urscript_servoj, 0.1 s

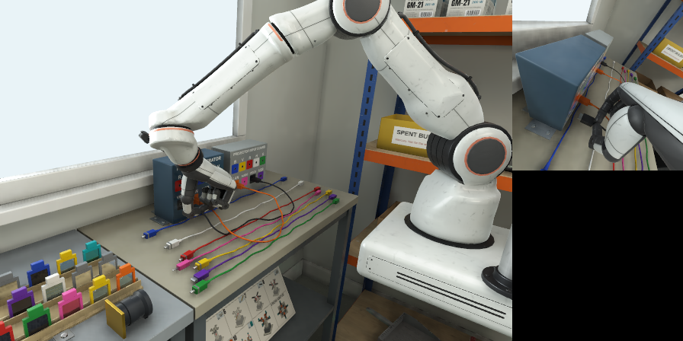R joints -36 41 91 -60 84 126, 597 213 41, 16 -1 -99, -5 -100 0, 0, tips 25 54 154, 27 75 156, 9 64 89, -15 60 80, -31 59 72. Torso joints 486. Base. Camera 6 783 427, 56 -77 -30, -79 -61 6
servoj([-0.6270, 0.7069, 1.5934, -1.0482, 1.4723, 2.2023])
rq_move(255)
set_thumb([0.025, 0.054, 0.154])
set_index([0.027, 0.075, 0.156])
set_middle([0.009, 0.064, 0.089])
set_ring([-0.015, 0.060, 0.080])
set_little([-0.031, 0.059, 0.072])
set_torso([0.486])
set_base([0.000, 0.000, 0.0000])

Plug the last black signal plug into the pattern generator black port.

servoj([-0.6150, 0.7209, 1.5654, -1.0583, 1.4714, 2.1762])
set_thumb([0.026, 0.059, 0.152])
set_index([0.028, 0.071, 0.154])
set_middle([0.009, 0.064, 0.088])
set_ring([-0.015, 0.061, 0.080])
set_little([-0.030, 0.059, 0.073])
set_base([0.000, 0.000, 0.0003])
